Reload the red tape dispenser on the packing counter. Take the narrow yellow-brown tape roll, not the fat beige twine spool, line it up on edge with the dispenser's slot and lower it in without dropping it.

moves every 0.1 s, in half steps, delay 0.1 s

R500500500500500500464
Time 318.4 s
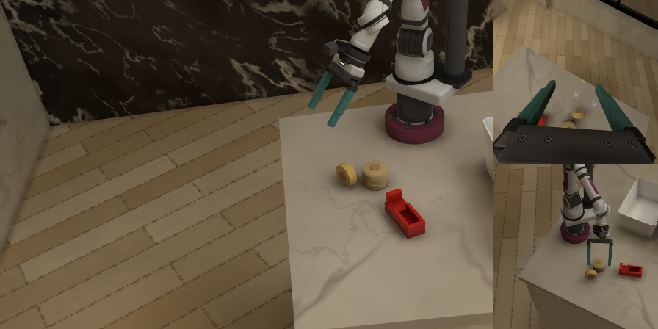C538 R511733588444579476457497590080

R496504499499494504500
R492512500500484508500
R487526503500466515500
R482542506503450519500
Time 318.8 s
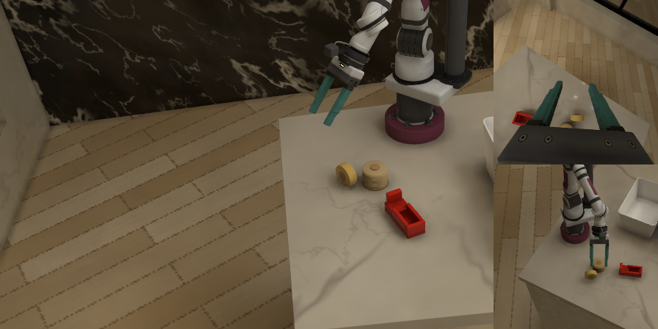C538 R509735588443577472451495587046

R487558509505438520500
R493568513506432516500
R502576517506430510500
R511582521505428503500
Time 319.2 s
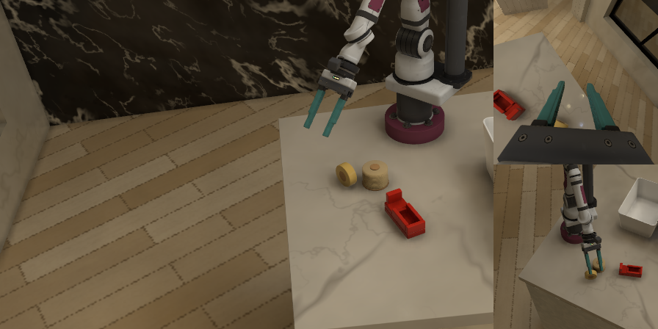C538 R507747591451572451420484557044

R521584530502424499500
R526582535496422493500
R534580544491422487500
R538576553490424483500
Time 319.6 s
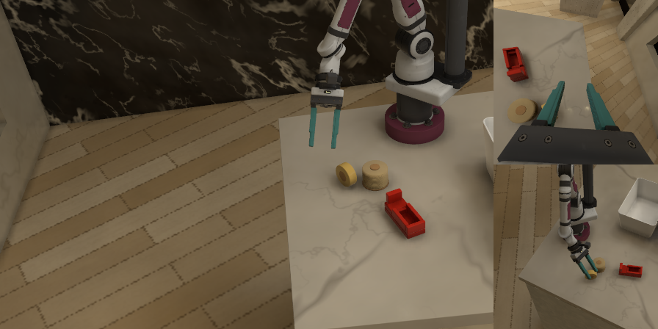C538 R512766598490571430401487501044

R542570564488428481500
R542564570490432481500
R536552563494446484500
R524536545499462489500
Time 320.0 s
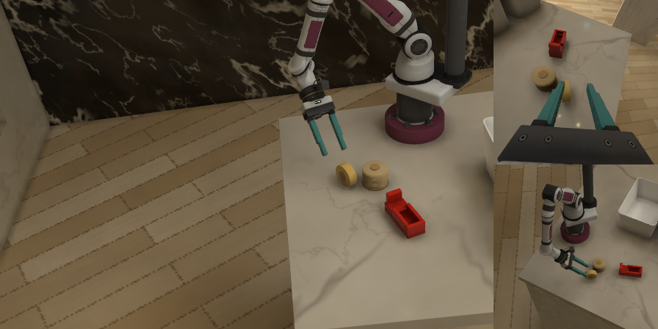C538 R520778610528565429408497460044

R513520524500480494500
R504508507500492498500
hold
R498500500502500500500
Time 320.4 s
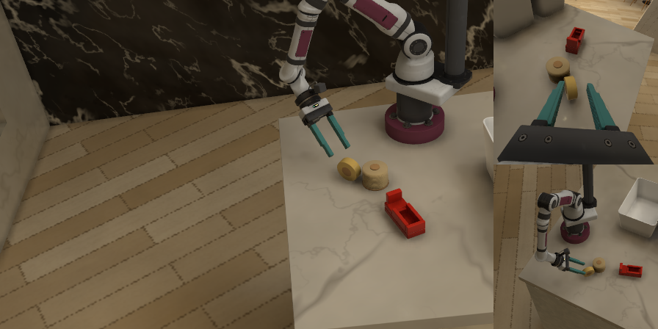C538 R522781615540563433414500449044

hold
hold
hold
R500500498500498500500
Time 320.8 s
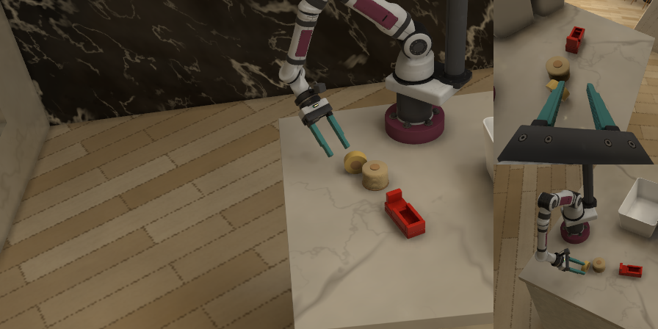C538 R522781615540563433414500449044

R505502497500488500500
R511506499501472502500
R514510501501454502500
R515512506501442502500
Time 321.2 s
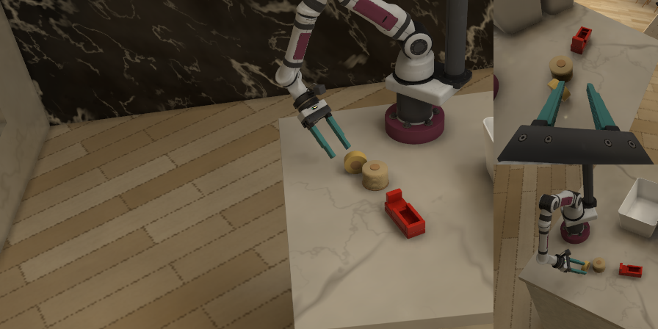C538 R523782615548564439422500438044

R516512510503436505500
R516512512503434505500
R514512512503434505500
R514512512501434504500
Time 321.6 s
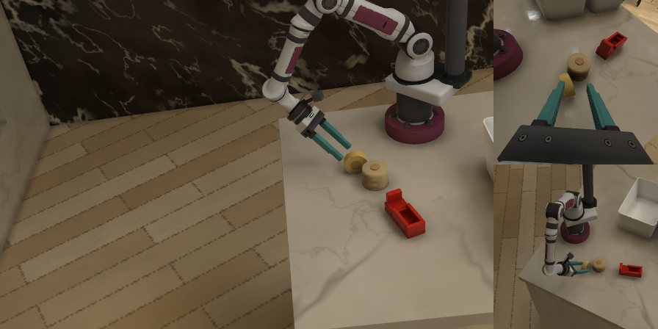C538 R527785617569566471462499407044

R514516512501438502500
R516520510501446502500
R521528507501468502500
R524530502
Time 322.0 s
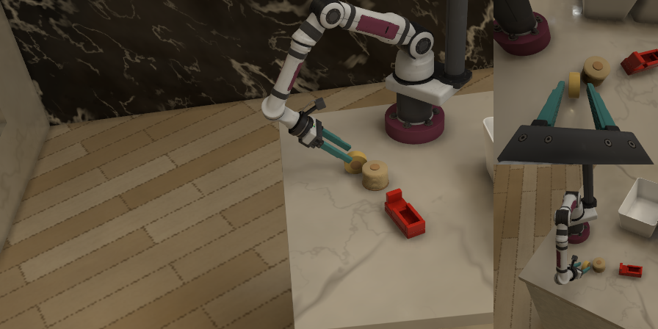C538 R530789619573568499498500400044

R519526499
R513516499500500500500
R506508500
hold
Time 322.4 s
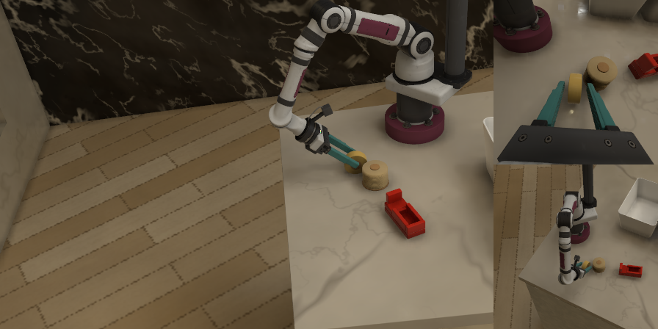C538 R533793619573568499499500400044

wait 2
R500500500500500500460
R500500500500500500460
R500500500500500500460
R500500500500500500463
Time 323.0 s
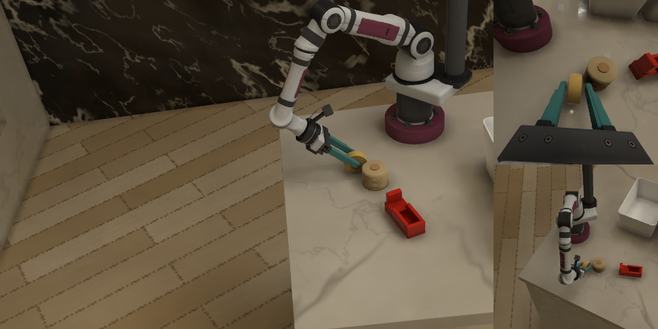C538 R533793619573568499499500400030

hold
hold
R495492503500502502500
R490476506500504502500
R482448506497516505500
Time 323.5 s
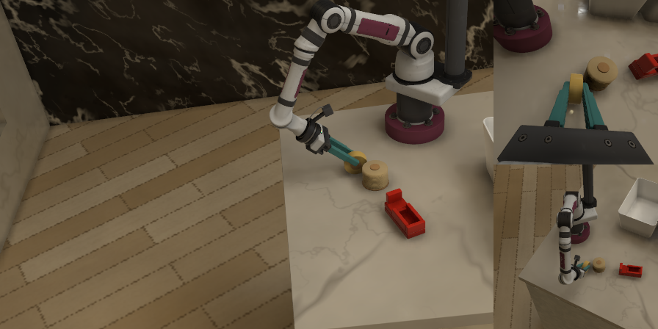C538 R533792619573569498498500400023

R475418502489532510500
R483408475484548508500
R511418431479560501500
R535440391477562492500
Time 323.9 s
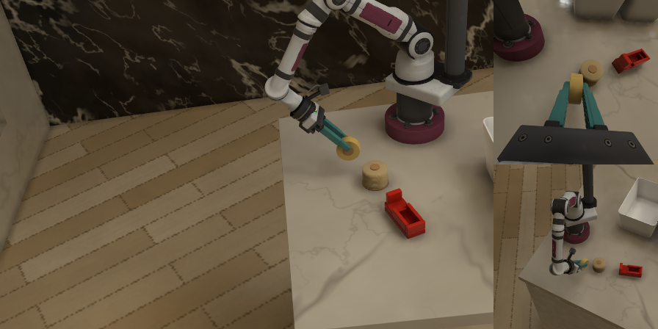C538 R529776616565572475473491404023

R548458374478558488500
R553474369483556485500
R557488372490556483500
R560502375497556481500
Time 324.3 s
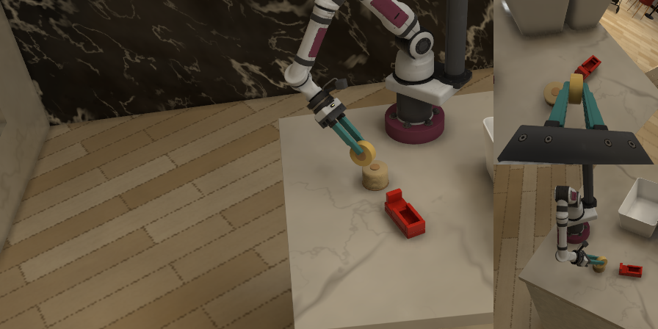C538 R538769594555564446441484421023

R565514380503556480500
R565526395509556482500
R559534414514552487500
R545534437512542493500
